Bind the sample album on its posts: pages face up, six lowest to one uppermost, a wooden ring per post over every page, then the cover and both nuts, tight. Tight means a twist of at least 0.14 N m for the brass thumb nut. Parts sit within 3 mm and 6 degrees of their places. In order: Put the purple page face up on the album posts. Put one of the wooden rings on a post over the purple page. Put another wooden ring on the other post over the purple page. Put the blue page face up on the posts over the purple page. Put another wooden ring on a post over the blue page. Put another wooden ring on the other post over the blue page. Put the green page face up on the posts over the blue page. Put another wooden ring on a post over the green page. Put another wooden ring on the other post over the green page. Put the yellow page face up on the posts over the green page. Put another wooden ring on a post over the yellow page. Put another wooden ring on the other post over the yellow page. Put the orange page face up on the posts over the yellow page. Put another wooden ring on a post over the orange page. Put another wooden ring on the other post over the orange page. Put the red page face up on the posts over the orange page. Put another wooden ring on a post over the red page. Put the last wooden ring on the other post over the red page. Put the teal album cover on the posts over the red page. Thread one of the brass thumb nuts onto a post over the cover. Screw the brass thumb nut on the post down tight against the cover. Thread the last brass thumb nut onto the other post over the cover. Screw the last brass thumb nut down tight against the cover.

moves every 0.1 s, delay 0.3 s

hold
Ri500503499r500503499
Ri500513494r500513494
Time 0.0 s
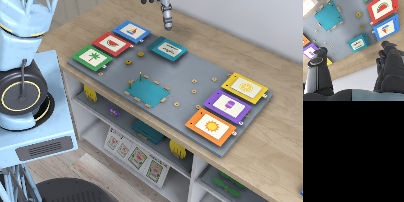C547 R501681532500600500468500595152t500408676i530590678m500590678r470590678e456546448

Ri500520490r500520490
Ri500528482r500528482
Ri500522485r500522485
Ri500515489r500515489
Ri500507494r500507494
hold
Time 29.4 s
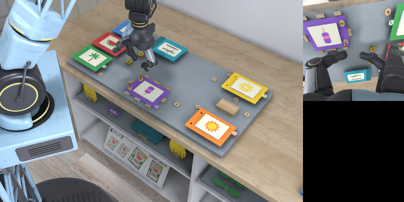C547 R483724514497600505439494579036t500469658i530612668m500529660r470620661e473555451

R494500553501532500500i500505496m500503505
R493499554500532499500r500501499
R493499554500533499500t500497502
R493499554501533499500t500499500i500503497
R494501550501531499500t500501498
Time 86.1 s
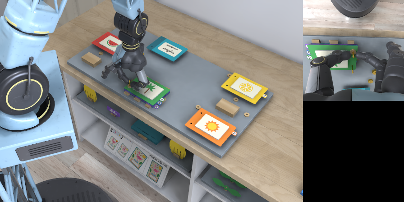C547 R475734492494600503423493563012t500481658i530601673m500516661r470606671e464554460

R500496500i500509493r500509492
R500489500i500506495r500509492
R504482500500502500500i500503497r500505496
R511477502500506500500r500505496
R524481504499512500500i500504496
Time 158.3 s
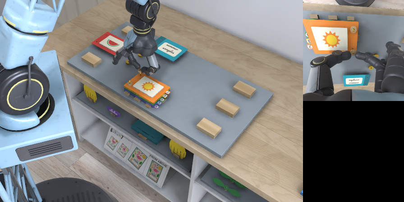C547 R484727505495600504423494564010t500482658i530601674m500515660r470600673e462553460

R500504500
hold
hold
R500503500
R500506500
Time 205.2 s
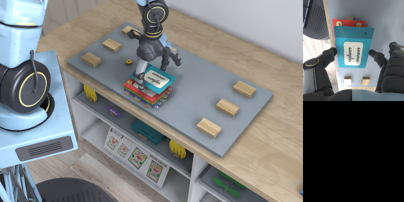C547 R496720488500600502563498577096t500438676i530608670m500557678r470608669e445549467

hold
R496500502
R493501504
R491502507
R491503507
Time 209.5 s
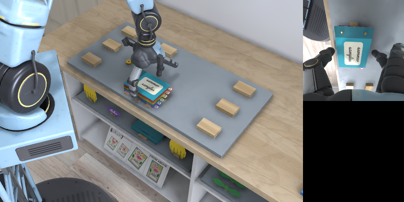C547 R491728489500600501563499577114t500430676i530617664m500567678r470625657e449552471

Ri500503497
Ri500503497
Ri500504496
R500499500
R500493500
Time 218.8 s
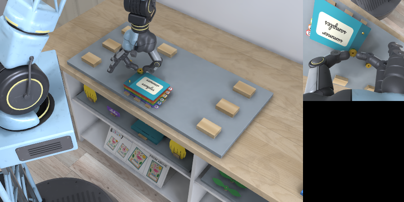C547 R484727505498600495407500536016t500478658i530606671m500517660r470614666e463554462

R501501498500561496500
R501500498500561496500e475501521
R501500498500561497500
R501500498500561496500
R501501498500560496500
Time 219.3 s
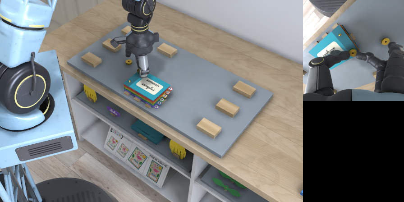C547 R485727504500600497489503599016t500478658i530606671m500517660r470614666e452553470

R500501499500559496500
R500501499500558497500e472507524
R499501499500557497500
R499500499499557496500
R499500499499557496500
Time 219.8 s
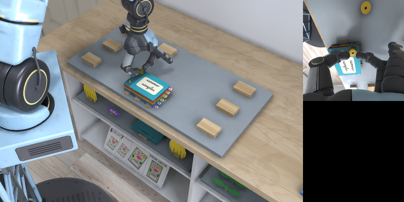C547 R485727503502600496582500557016t500478658i530606671m500517660r470614666e440554479

R499501499500556496500
R499501500500555496500
R499500500500555497500
R499501500500554497500
R499501500500553497500e473518524
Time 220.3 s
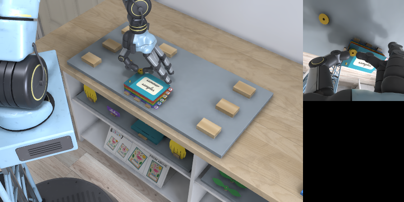C547 R485727503503600494591495459015t500478658i530606671m500517661r470614666e426559491

R499500500499553496500
R498501501499552497500
R499501501500551497500
R499501500500550497500
R499500501500550497500e480521519
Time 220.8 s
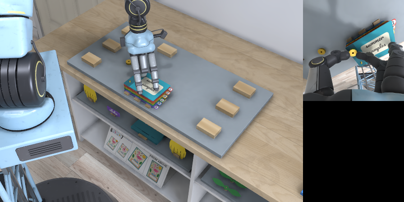C547 R484727503501600492518492402015t500478658i530606671m500517661r470614666e413567502

R499501501500548497500t500502499m500496498
R500501501500542498500t500501500m500499500
R500500500500532498500t500499500m500501500
R500500500500517499500
Rt500498500m500502500
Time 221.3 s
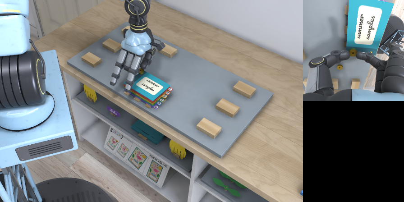C547 R483727503499600492435494424015t500478658i530606671m500517660r470614666e402577511

Rm500502500
Rt500496500i500503498m500505500r500502499
R500500500500500500500i500511493m500506500r500506495
R500500499500497500500i500514490r500506495e499502501
R501501498500486501500t500499500i500512491
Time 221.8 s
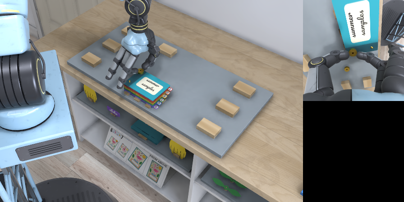C547 R483727504498600493420494440019t500476658i530606671m500519661r470614666e400580514

R500501497500473502500i500506495r500505496
R501500497500461502500i500505496r500505496
R500499498500454503500i500505496r500505496e515481485
R500499499500450503500i500505496m500500499r500505495
R501500499500449503500
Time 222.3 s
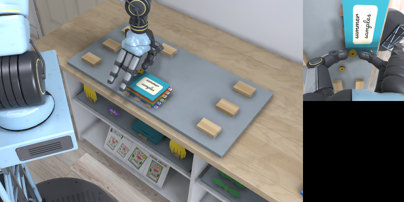C547 R483728503499600492438493421028t500473658i530619662m500524661r470619662e402578513

R501500499500449503500i500503497
R500500499500449503500e519483481
R500499499500448503500i500501499
R501499499500448503500
R502499499500448503500
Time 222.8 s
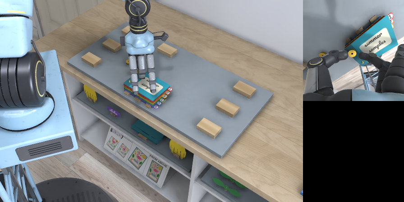C547 R484728502501600492524492403028t500473658i530624658m500524660r470624657e412568504

R502500500500447503500
R501500500500445503500
R502500500500445503500
R501500501500445503500e524490481
R501500501500445504500
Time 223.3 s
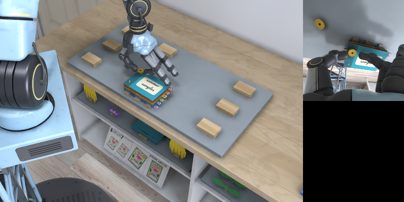C547 R485728502503600493593495463028t500473658i530625657m500524660r470625657e424560493

R500499501500444504500
R501499501500443504500
R500499501500442504500
R500500501500442504500
R500500501500443504500
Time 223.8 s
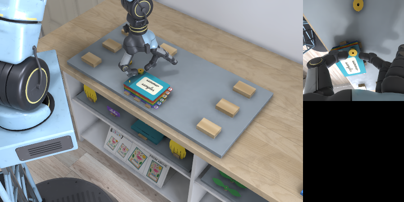C547 R485728503503600496581500559028t500473658i530625657m500524660r470625657e437555482

R499500501500443504500e521499483
R499500501500443504500
R499500500500443504500
R499500500500443504500
R498500500500443504500
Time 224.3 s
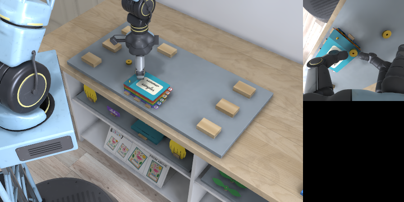C547 R485728504500600496490504599028t500473658i530625657m500524660r470625656e449553473

R498500500500442504500
R499500499500442504500e519503485
R499500498500443504500
R499501499500443504500
R499501499500443504500
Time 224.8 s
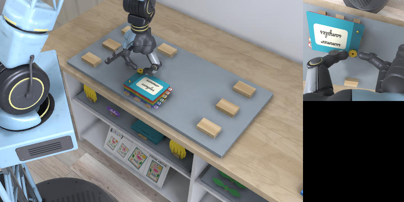C547 R484728504498600495409501541028t500473658i530625657m500524660r470625656e460554464

R499500498500443504500
R499499498500444504500e517504485
R500500498500452503500
R500501499500463502500
R500500500500479501500
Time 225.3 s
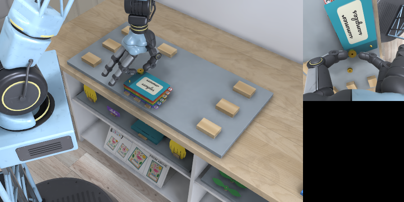C547 R483728503498600492418494443028t500473658i530625657m500524660r470625656e470556456

R500500500500492501500
Rt500501499
hold
Rm500499500
R500499500m500495500
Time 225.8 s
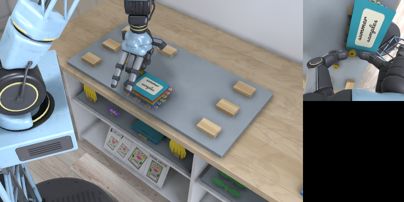C547 R484728503499600492452492412028t500473658i530625657m500524660r470625656e475558452

R500498501
Rm500495500
Rm500495500
R500500500500504500500m500495500
R500500500500510499500m500495500
R500500500500522498500t500499500m500495500
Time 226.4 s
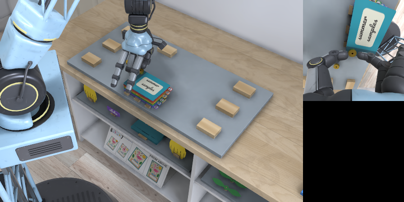C547 R483727503499600492452492413023t500474658i530625657m500520660r470625656e475557452

R500500501501533498500t500501500m500499499r500500501
R500500502501545497500t500503500i500495504m500497498r500496504
R500500502500553497500t500503499i500493506r500493506
R500500502500558497500t500504499i500493506m500496498r500493506e479495518
R501500501500559496500i500492506r500492506
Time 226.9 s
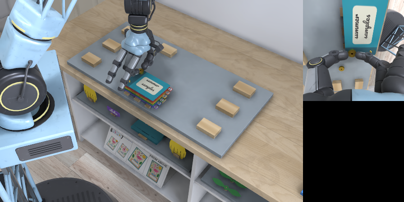C547 R483727503499600492429494430017t500474658i530625657m500515660r470625656e473556454

R502500501500560496500i500492506r500492506
R502500501500560496500i500492506m500495498r500492506
R503500500500561496500i500493505r500492505
R502500500500561496500
R502500499500560496500
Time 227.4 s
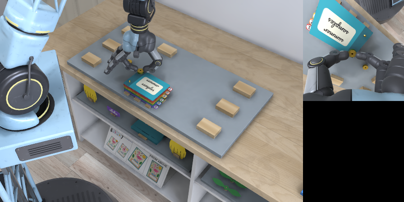C547 R483727504498600495403499524017t500476658i530614665m500516660r470615665e463554462

R502500499500560497500r500498501
R502500498500560497500e476501520
R501501498500560496500
R500501498500560496500t500502499i500499500r500499501
R500501497500560496500
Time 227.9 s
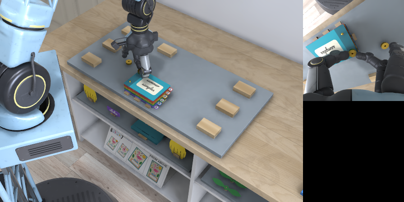C547 R484727504500600497476503597017t500476658i530608670m500516660r470607670e452553470

R500501497500560497500i500499500
R499500497499558497500i500499501
R499500498499557497500
R499500498500557496500
R499500499500557496500e471510524
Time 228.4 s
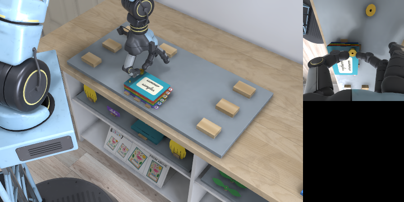C547 R485727503502600497575501566016t500477658i530606670m500516660r470606671e440554480

R498501499500556496500
R498501499500555496500
R498501499500555497500
R498501500500554497500
R498501500499553497500e472519525
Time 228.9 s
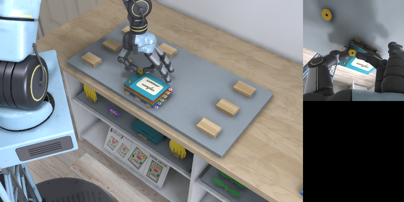C547 R485727502503600494595496471016t500476658i530606671m500516661r470605671e426559491

R499500500499552497500
R499501501500552497500
R499501501500551497500e477520521
R499500500500550497500
R499501501499550497500
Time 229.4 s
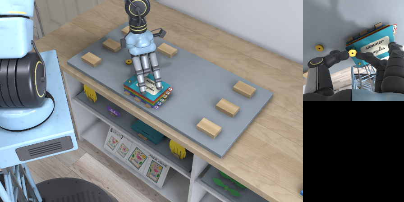C547 R484727502501600492530492405017t500476658i530606671m500516661r470605671e413567502

R499501501500549497500t500501499m500496498e481521518
R500501500500543497500t500501500m500499500
R500501500500534498500t500499500m500501500
R501500500500519499500
R500500500t500499500m500502500
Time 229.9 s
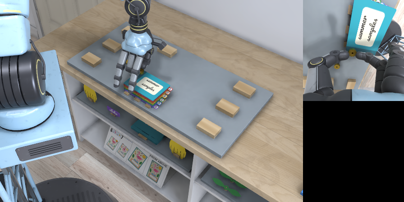C547 R483728503499600492443493418017t500476658i530606671m500516660r470605671e402577511

Rt500498500m500502500
Rt500496500i500504497m500505500r500504497
Ri500511492m500507500r500512492
Rt500498500i500514490r500515490
R500500499500491501500t500501500i500513490r500513491
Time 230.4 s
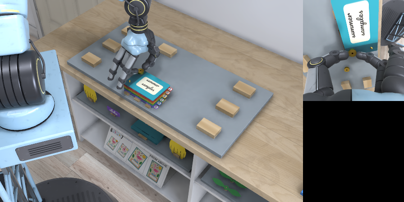C547 R483728503499600493420494440019t500475658i530606671m500517660r470605671e399580514

R500500499500478502500i500509493r500508493e506494495
R501500498500465502500i500506495r500504496
R500500499500456502500r500504497
R501499499500451503500
R501500498500450503500
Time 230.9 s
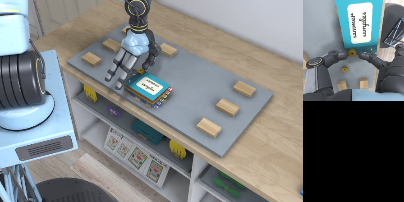C547 R483728503498600492429493430028t500473658i530621660m500524661r470622660e401579513

R501500499500449503500r500502498e519482483
R500500499500449503500
R501499499500448503500
R502499499500448503500
R502499499500448503500
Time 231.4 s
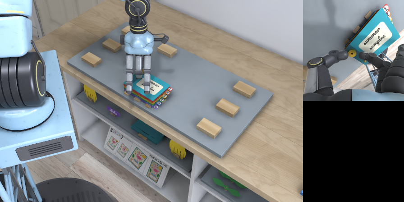C547 R484728502500600492507492401028t500473658i530624657m500524661r470625657e410569505

R501500500500447503500
R501500500500446503500e523487480
R501499500500445503500
R501499501500445503500
R501500501500445504500
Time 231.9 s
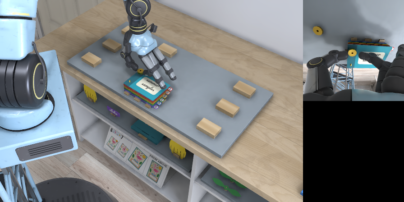C547 R484728502503600493585494447028t500473658i530624657m500524661r470625657e423561494

R501500501500444504500
R501500501500443504500
R501499501500443504500
R500499501500443504500
R499500502500442504500e521497482
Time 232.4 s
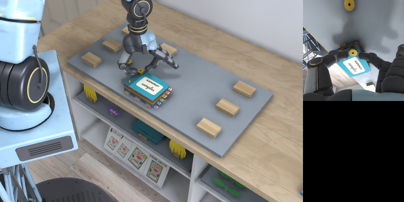C547 R485728503503600495590500543028t500473658i530624657m500524661r470625657e436555483

R499500501500442504500
R499500501500443504500
R499500500500443504500
R499500500500443504500
R499500500500443504500
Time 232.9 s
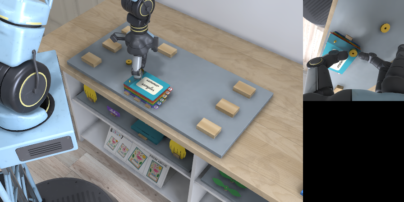C547 R485728504501600496508504600028t500473658i530624657m500524661r470625657e448554474

R499500500500443504500e520501484
R498500499500443504500
R498500500500442504500
R499500499500442504500
R500500499500443504500e519504485
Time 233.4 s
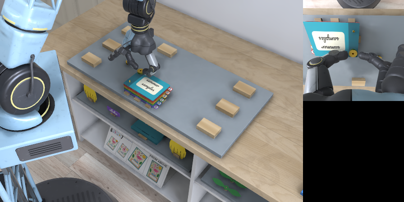C547 R484728504499600495419502558028t500473658i530624657m500524661r470625657e459554465

R499500498500443504500t500503500m500496499
R499500499500443504500t500505500m500494499
R500500498500448503500
R500500499500458503500t500499500m500495500
R499500499500473502500m500495500
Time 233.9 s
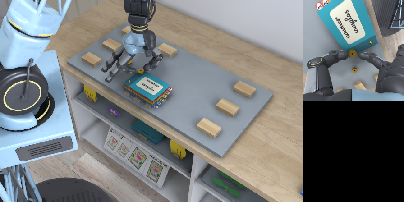C547 R483728504498600493409495459027t500474658i530624657m500524660r470625657e469556457

R500500500500488501500
Rm500495500
R500500500t500502500m500499500
Rt500504499i500496503m500496498r500495504
Ri500493506r500493506
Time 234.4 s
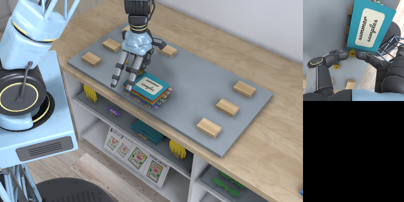C547 R484728503499600492452492413018t500475658i530624657m500516660r470625657e476558452

Rt500504499i500492506m500495498r500493506
R500500500500504500500i500492506r500492506e496498504
R500500500500510499500i500492506r500492506e494498505
R500500500500521498500i500493505r500492506
R500501500500533498500i500493505r500492505
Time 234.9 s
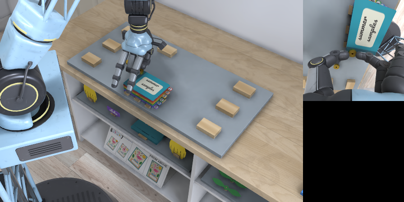C547 R483728503499600492451492413016t500476658i530618662m500516660r470619662e476558452

R500501501500545498500i500494504
R500501501500553497500e482495516
R501501501500558496500r500498501
R501501501500560496500
R502501501500561496500
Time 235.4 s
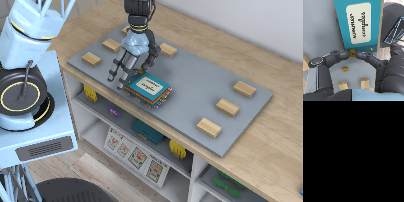C547 R483727503498600492418494443016t500477658i530608670m500516660r470607670e471556455

R502501500500561496500
R502501500500560496500
R502501500500560496500e477498519
R502501499500561496500
R501501499500561496500
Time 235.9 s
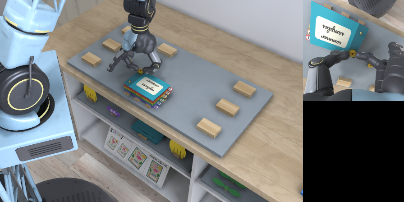C547 R484728504498600495410500544015t500477658i530606671m500516660r470606671e461554463

R501501498500560496500
R501501497500560496500
R501501497500561496500i500499500m500496498
R501501497500561497500e474504524
R500501497500559497500m500495498
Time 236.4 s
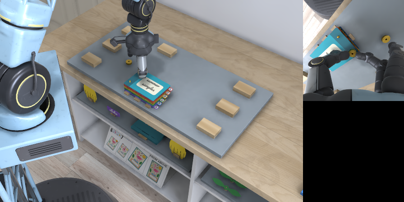C547 R485728504500600497497503600015t500477658i530606671m500516660r470606671e450553472

R499501497499558496500
R499501497499558496500
R499501497500558497500
R499501498500557497500
R498501498500555497500
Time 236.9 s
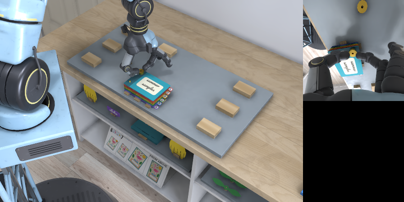C547 R485728503503600496587500550016t500478658i530605671m500516660r470606671e437555483

R498501498499554496500
R498501499499553496500e471516525
R498501499500553497500
R498501500500553497500e473518523
R499501499500552497500
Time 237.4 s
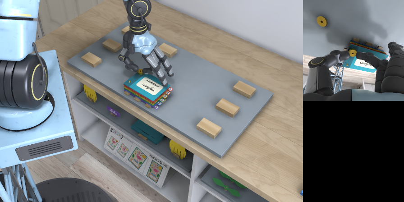C547 R485728502502600493588495453015t500477658i530605671m500516660r470606671e424560493

R498501500499551497500
R499501500500551497500e476521522
R499501501500550497500
R499501501500549497500
R499501501500548498500t500502499m500496498
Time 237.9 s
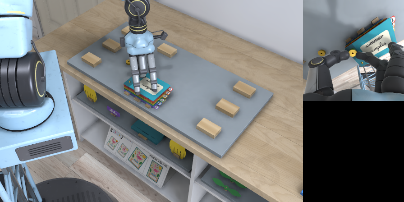C547 R484728502501600492513492401015t500477658i530605671m500516661r470606671e411569504

R499501501500543498500t500501499m500498499e484520516
R500501501500535498500t500499500m500501500
R500501500499521499500
R500501499500509499500t500499500m500501500
R500500499500501500500t500498500m500502500
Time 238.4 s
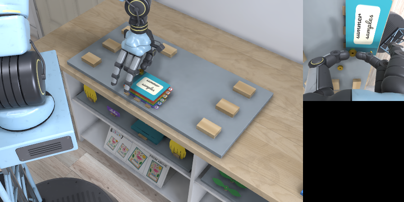C547 R483728503498600493433494426016t500477658i530605671m500516660r470606671e401579513

R500500500t500496500m500504501
Rt500494500i500506497m500508500r500505497
R500500500500500500500t500497500i500512492m500506500r500512492
Rt500499500i500514490r500513491
R500500499500495500500t500502500i500512491r500512491
